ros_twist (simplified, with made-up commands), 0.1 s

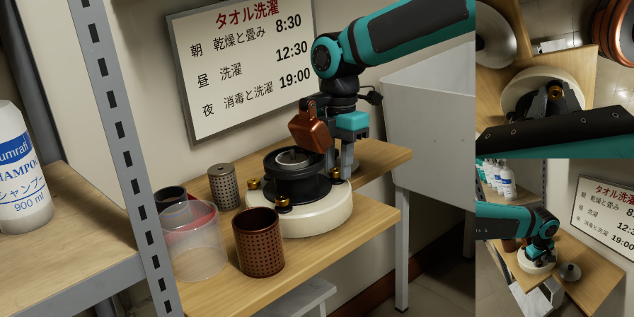R 658 -6 73, 1 13 -99, -100 3 0, 31. Camera 59 667 518, 74 -54 -40, -64 -75 -16

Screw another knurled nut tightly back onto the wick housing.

twist: {linear: {x: -0.004, y: -0.001, z: -0.004}, angular: {x: 0.08, y: -0.08, z: -0.09}}
gripper: {position: 0.016}
